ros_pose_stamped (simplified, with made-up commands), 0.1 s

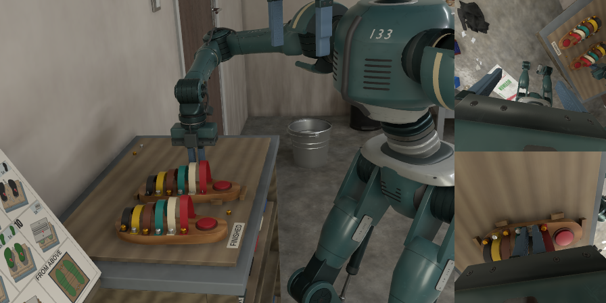R 392 -293 63, 0 0 -100, -77 64 0, 10. L 390 146 443, 0 0 -100, 0 -100 0, 110. Base. Camera 897 823 605, -43 -82 -38, -87 49 -7
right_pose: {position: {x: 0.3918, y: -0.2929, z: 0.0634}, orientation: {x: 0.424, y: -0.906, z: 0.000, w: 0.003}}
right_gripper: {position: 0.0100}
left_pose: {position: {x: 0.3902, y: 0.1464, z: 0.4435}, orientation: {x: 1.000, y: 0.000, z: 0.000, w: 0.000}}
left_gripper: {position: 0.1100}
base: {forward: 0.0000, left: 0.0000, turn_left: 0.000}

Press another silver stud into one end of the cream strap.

right_pose: {position: {x: 0.3908, y: -0.2929, z: 0.0594}, orientation: {x: 0.423, y: -0.906, z: 0.000, w: 0.003}}
right_gripper: {position: 0.0000}
left_pose: {position: {x: 0.3904, y: 0.1465, z: 0.4433}, orientation: {x: 1.000, y: 0.000, z: 0.000, w: 0.000}}
base: {forward: 0.0001, left: 0.0001, turn_left: 0.000}
